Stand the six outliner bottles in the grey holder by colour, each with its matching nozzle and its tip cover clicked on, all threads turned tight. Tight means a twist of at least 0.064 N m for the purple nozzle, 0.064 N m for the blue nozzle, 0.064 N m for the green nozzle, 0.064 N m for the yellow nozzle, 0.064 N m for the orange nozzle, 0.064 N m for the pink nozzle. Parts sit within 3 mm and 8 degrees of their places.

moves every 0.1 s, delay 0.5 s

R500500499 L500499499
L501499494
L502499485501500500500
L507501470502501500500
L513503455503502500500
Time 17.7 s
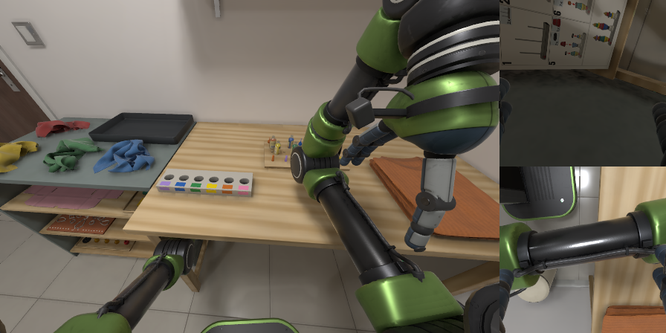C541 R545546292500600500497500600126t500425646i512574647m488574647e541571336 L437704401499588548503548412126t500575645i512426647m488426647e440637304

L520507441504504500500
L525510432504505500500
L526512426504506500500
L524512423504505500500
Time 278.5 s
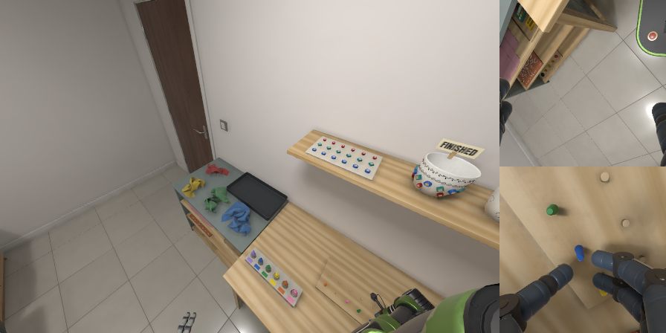C540 R639751279508600505591491540017t500483646i512516646m488516647e578658254 L444708262503588548495548412126t500575645i512426647m488426647e436628168

R498512501
R498515501
R498514501
R499512500
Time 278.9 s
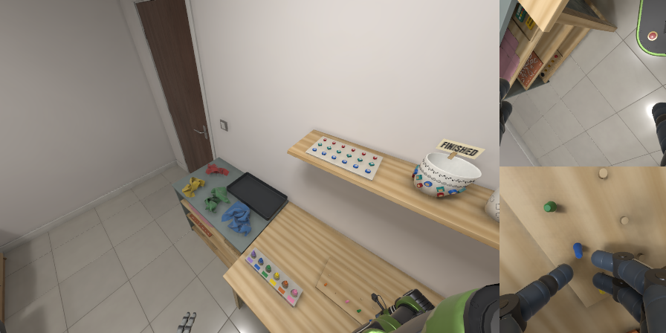C540 R640751279509600504591490540017t500483646i512516646m488516647e578658254 L444708262503588548495548412126t500575645i512426647m488426647e437628168

R499510500
R499507500
hold
hold
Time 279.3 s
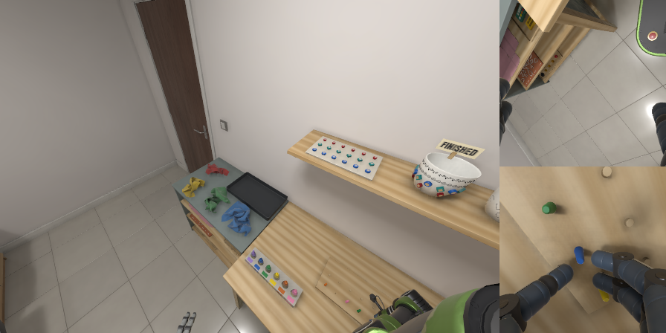C540 R640755279509600504591490540017t500483646i512516646m488516647e580658255 L444708262503588548495548412126t500575645i512426647m488426647e437628168

hold
hold
hold
hold
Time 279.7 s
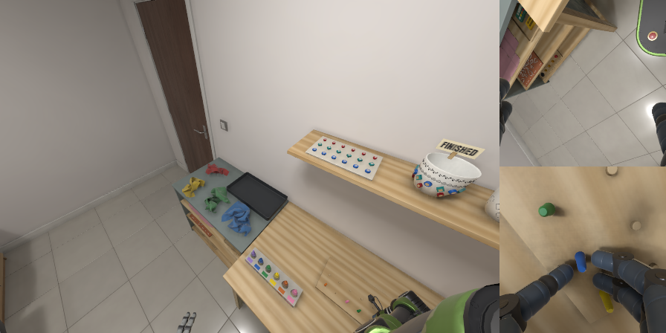C540 R639757279508600504591491540017t500483646i512516646m488516647e582657256 L444708262503588548495548412126t500575645i512426647m488426647e437628168

R499499500
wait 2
Rt500504500i500496500m500496500
Rt500505500i500495500m500495500
Rt500505500m500495500
Rt500505500i500495500m500495500
Rt500505500i500495500m500495500
Rt500505500i500495500m500495500
Rt500501500i500499500m500495500
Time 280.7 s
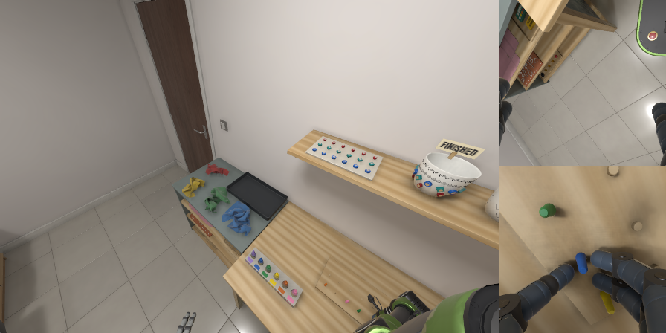C540 R639757279509600504591490540013t500484646i512515647m488514647e582657256 L444708262503588548495548412126t500575645i512426647m488426647e437628168

Rt500503498i500497498m500498499
Rt500506497i500495497m500497498
Rt500507497i500494497
R499498500i500493497m500497498
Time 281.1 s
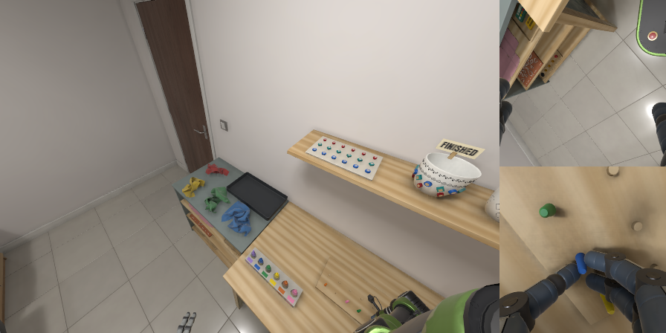C540 R639757279509600504591490540002t500490646i512510647m488509647e582657256 L444708262503588548495548412126t500575645i512426647m488426647e437628168

R499492500m500498499
R497485501
R487476505
R474470512
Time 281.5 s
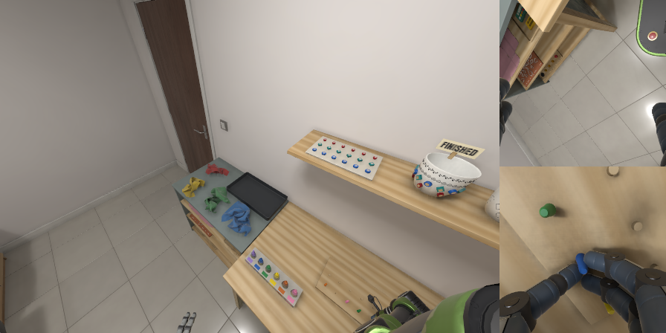C540 R639757279509600504591490540000t500492645i512510646m488504645e582657256 L444708262503588548495548412126t500575645i512426647m488426647e437628168

R454471522
R437474530
R425479535
R419483538500499500500
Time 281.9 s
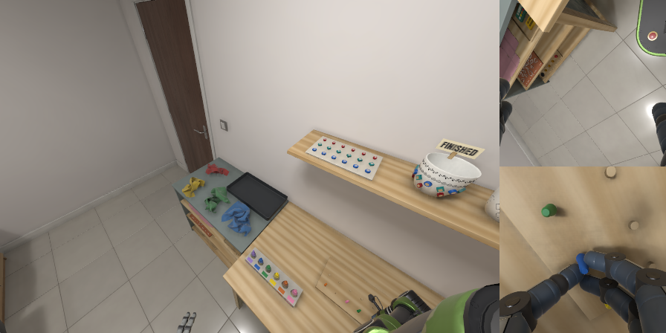C540 R639755279509600504591490540000t500493645i512510646m488503645e580658255 L444708262503588548495548412126t500575645i512426647m488426647e436628168

R417486539
R416489539500499501500
R416490539500499501500
R416491540
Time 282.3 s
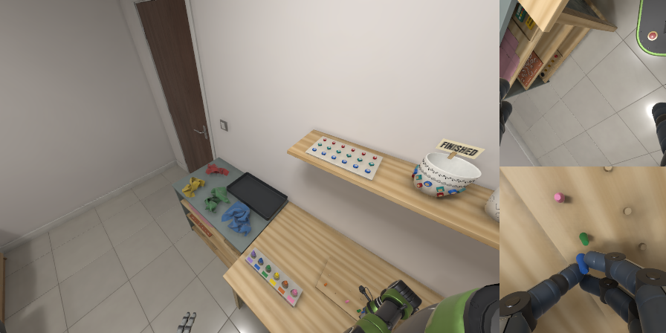C540 R625746286509600504591490540000t500493645i512510646m488503645e568661252 L444708262503588548495548412126t500575645i512426647m488426647e436628168

R416491540501499501500
R416490540
R416490539501499502500
R416490539
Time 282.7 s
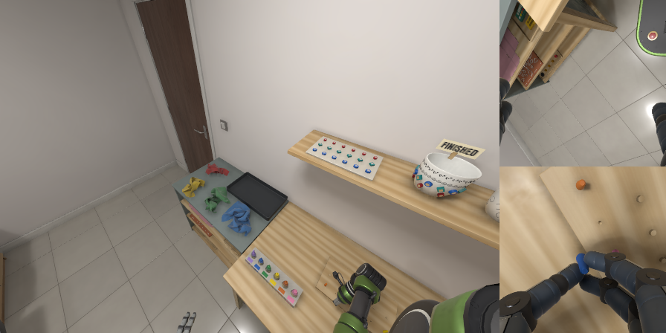C540 R597741301510599503591490541000t500493645i512510646m488503645e553663244 L444708262503588548495548412126t500575645i512426647m488426647e437628168

R415490540501499502500
R415491540
R415491540
R416491539500499502500
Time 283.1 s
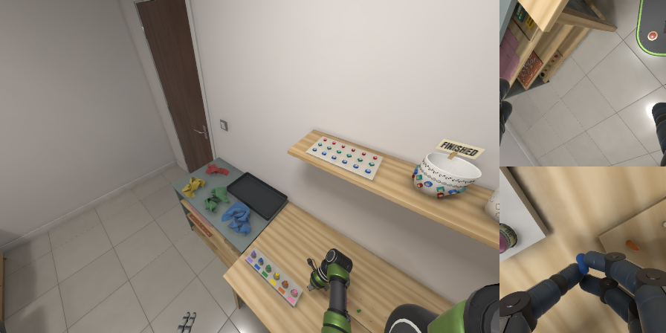C540 R575739312510599503590489542000t500493645i512510646m488503645e551662241 L444708262503588548495548412126t500575645i512426647m488426647e437628168

R419492538
R424493535
R437496529
R452498522
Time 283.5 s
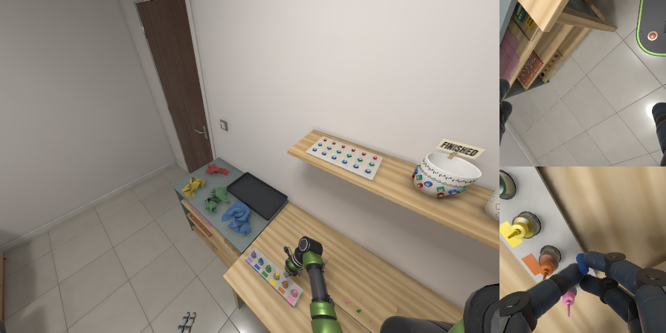C540 R549736325510599504590489543000t500493645i512510646m488503645e553662245 L444708262503588548495548412126t500575645i512426647m488426647e437628168

R471500513
hold
hold
Rt500504498i500492497
